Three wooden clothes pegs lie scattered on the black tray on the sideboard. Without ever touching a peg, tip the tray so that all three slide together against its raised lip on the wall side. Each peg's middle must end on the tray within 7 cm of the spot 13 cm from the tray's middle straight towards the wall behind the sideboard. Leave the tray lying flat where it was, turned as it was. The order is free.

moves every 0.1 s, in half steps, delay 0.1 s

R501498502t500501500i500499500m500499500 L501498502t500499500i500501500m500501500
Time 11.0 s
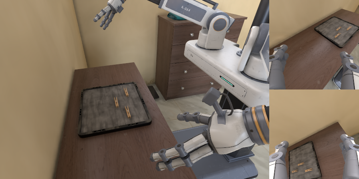C535 R456543469432567471502542591126t500425646i512574647m488574647e520512484 L523572310428560536549508587126t500575645i512426647m488426647e579538310

R506504498500498500500t500509500i500491500m500491500 L499502506500498497500t500491500i500509500m500509500
R511516492500494497500t500512500i500488500m500488500 L495506514502498493500t500488500i500512500m500512500
R520538483501488492500t500511500i500489500m500489500 L490516530506494488500t500489500i500511500m500511500
R532560473503482488500t500508499i500490499m500490499 L482528549509490478500t500491500i500511500m500511500
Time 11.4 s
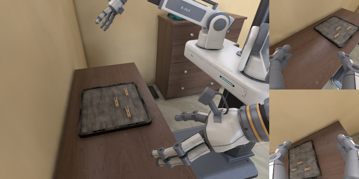C535 R458547467435569468499541591109t500436646i512562647m488562647e521515483 L522574313431563535548503588110t500564646i512437647m488437647e577538313

R540574467504476485500t500507500i500489500m500489500 L478536560512488473500t500493500i500511500m500511500
R542578466505474484500t500506500i500489500m500489500 L478538560512486473500t500494500i500511500m500511500
R542578466505476484500t500506500i500488500m500488500 L479538561511486472500t500494500i500511500m500511500
R542578466502476483500t500507500i500489500m500489500 L480538563511486472500t500494500i500511500m500511500
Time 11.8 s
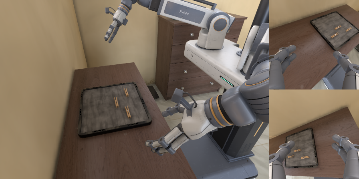C535 R466563460448576461489539591092t500443646i512552647m488552647e522522482 L517582324440572535539488591092t500557646i512448647m488448647e571540321

R542578466502476483500t500507500i500490500m500490500 L480538563512486473500t500493500i500511500m500511500
R542576466502474483500t500508500i500495500m500495500 L480538563512486473500t500492500i500505500m500505500
R542576466504474485500t500509500i500496500m500496500 L482538566511486472500t500491500i500504500m500504500
R543576467504476485500t500509500 L485540569511486472500t500491500
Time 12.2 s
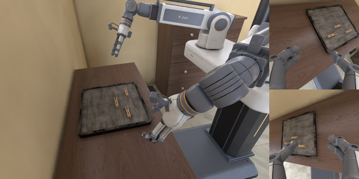C535 R476583451468583454475539588072t500452646i512542647m488542647e521536478 L512592340454581536523471593073t500548646i512458647m488458647e560544335

R546576468504476485500t500502500i500495500m500495500 L487542572509484473500t500499500i500505500m500505500
R547576467504476485500t500513498i500486498m500486498 L488542574509484476500t500488498i500514498m500514498
R543566470503480488500t500503500i500497500m500497500 L493538570509486478500t500498500i500501500m500501500
R536552478503484490500t500501500i500503500m500503500 L496530558507488480500t500487498i500506499m500506499
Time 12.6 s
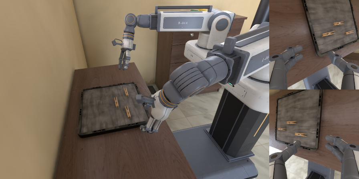C535 R486599444485586452464540584053t500462645i512532646m488532646e521547473 L510602356466586538505462592055t500539645i512467646m488467646e553549346

R528536484502488493500 L499522541505490486500t500503500i500493500m500493500
R517522490501492494500 L499512526504494492500t500503500i500495500m500495500
R509510496500496497500 L502504513
R504502499
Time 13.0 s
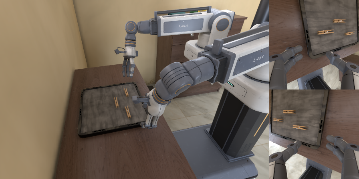C535 R490605441491587452461541582063t500459646i512539647m488539647e521551471 L510605363470587538498459591061t500540645i512462646m488462646e550551351

Ri500501500m500501500 L501498502500500500500
hold
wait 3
R503496500 L503496500
hold
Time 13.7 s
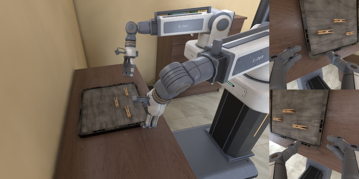C535 R491606441491587452460541582064t500459646i512540647m488540647e521551471 L510605363470587538498459591064t500541645i512461646m488461646e550551351

hold
Rt500501500i500499500m500499500 Lt500499500i500501500m500501500
R500500500t500509500i500491500m500491500 L500500500t500491500i500509500m500509500
R501502502t500512500i500488500m500488500 L500502500t500488500i500512500m500512500
R501504502t500512500i500488500m500488500 L500504500t500488500i500512500m500512500
R501506502t500505500i500496500m500496500 L500506500t500495500i500503500m500503500
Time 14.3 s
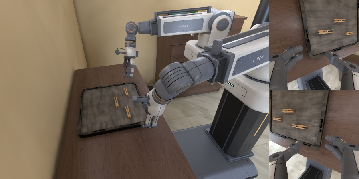C535 R491606441491587452460541582047t500467646i512532647m488532647e521552471 L510606363470587538498459591047t500533646i512468646m488468646e550551351

R500514500t500510498i500493499m500493499 L498516501t500491498i500507499m500507499
R499526498t500504500i500497500m500497500 L497526500t500497500i500503500m500503500
R499530498t500504500i500495500m500495500 L497528500t500496500i500505500m500505500
R500526497t500509498i500493499m500493499 L498526504t500495499i500504499m500504499
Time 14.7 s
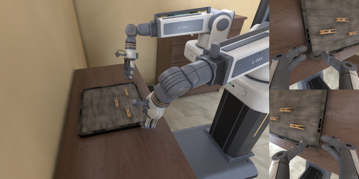C535 R490611441491587452460541582033t500475645i512526646m488526646e521556471 L509611363470587539498459591034t500525645i512475646m488475646e549555351

R501518494t500520492i500484495m500484495 L498520507t500482494i500513496m500513496
R503512490t500504499i500497499m500497499 L499512508t500497500i500502500m500502500
R503504488t500493502i500503501m500503501 L498504511t500491498i500508499m500508499
R505500486i500508503m500508503 L498500514t500510504i500495503m500495503
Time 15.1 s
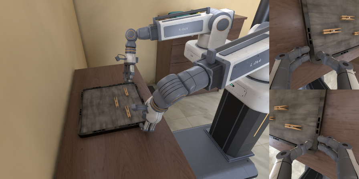C535 R490615440491587452460541582010t500488641i512516644m488515644e520558470 L508615364470587538498459591015t500514642i512482644m488482644e549558352

R503500488i500506502m500506502 L497500512i500496502m500495502
R503500490i500502502m500503501 L497500512i500495502
Lm500496501
Ri500498501 Lt500501500
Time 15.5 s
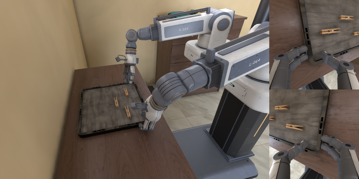C535 R491615438491588453460541582033t500476645i512527647m488525647e521558468 L508615366470588538497460591032t500524646i512474647m488476647e549558353

Ri500496500 Li500502500
Ri500495499m500498500 Li500503501m500501500
Ri500494499 L500498503i500504500
R502498496496500498500i500493499 L501490504499500498500i500505500m500502500
R500496497493500498500i500493499m500497500 L499480506496500498500i500506499
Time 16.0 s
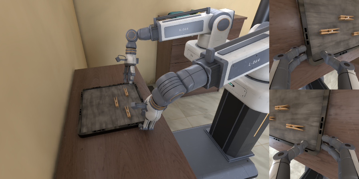C535 R491615438491587452461541582033t500476645i512527648m488525647e521558468 L508614366470588538497460592033t500524646i512473648m488474647e549558353

R500494500489498496500i500492498 L499468508490500497500i500508499m500504499
R501494502485498496500 L497458510488500497500i500509498
R501494502482500496500i500491498m500496500 L497450512485500496500i500510498m500505498
R501494502481500495500i500491498 L498448514484500495500i500511498
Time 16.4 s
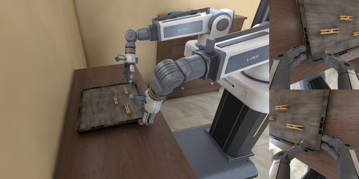C535 R491614439494583444462550578032t500476645i512526647m488525647e519560473 L507606367473592529496469595034t500524646i512473648m488474647e548549359

R501494502481500495500i500490498m500496500 L498448517484502495500i500511497m500506498
R501494502484500495500 L496452518486502495500i500512497
R501494502485498496500i500489497m500495499 L496456518486500495500m500506499
R500494500485498496500i500488497 L496460518486500495500i500512497
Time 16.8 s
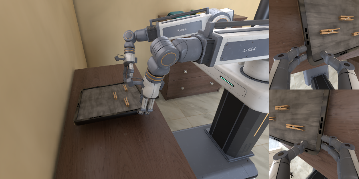C535 R490613440497576435464560571032t500476645i512526647m488524647e517563478 L507596369476596517494481598032t500524646i512474647m488476646e545540366

R500494500485500496500 L498464517489502496500
R502494499488500497500i500488497 L496468515490502497500i500512497m500505499
R503494498489498496500i500488497 L496474515492500499500
R502494496490498497500i500488497m500496499 L498476514493500498500i500512496
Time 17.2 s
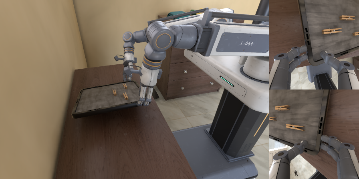C535 R490613441498571429465566567031t500476645i512525647m488523647e516565481 L506590371479597510494489599031t500524646i512475647m488477646e544535370

R502496496492500499500i500487497 L498480514496502498500i500513496
R503496498492500499500 L498484514496502498500
Ri500487496m500496499 L498490511
Ri500487496 L500492510
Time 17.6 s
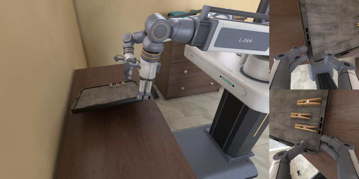C535 R490613441499567426467570563030t500476645i512524647m488523647e515567484 L506587373480598505494494600030t500524646i512476646m488478646e542531374

R502494493497498500500 L500496507500500500500
Ri500487496 Li500513497
Lm500503500
Ri500486496
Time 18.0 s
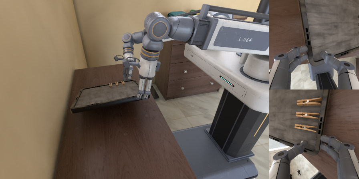C535 R490613441499567426467570563030t500476645i512524646m488522646e514567484 L506586373480598504494494600030t500524646i512476647m488477646e542531375

hold
Li500514496
Rm500498500
hold
Li500515496
hold
L500496507500502500500
R505494494494500499500m500498500 L500492510
Ri500486496 L498490511499502498500i500515496
R502494493494498499500 L498490511497502500500
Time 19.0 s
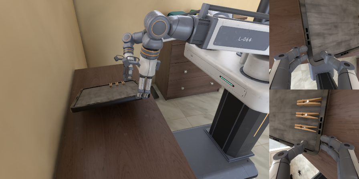C535 R490613442499566425467571562030t500476645i512524646m488522646e515567484 L506585373481598504494495600030t500524646i512476647m488478647e542530375

R502494493494498499500i500485496 L500490510
L500494510500500500500m500502500
Rm500499500 Li500516496
L500498507i500516495
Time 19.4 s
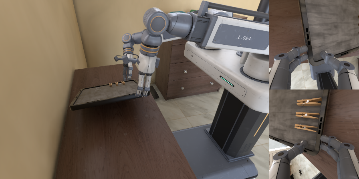C535 R490613442500565424467572561030t500476645i512524647m488523646e514568485 L505584374481598501494497600030t500524646i512476647m488477647e541529377

hold
hold
Ri500484496 Lm500502499
hold
hold
Lm500501500
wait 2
R502494493496498501500i500483495 L502498509500502500500m500501500
R504494495494498499500 L500494510499502498500
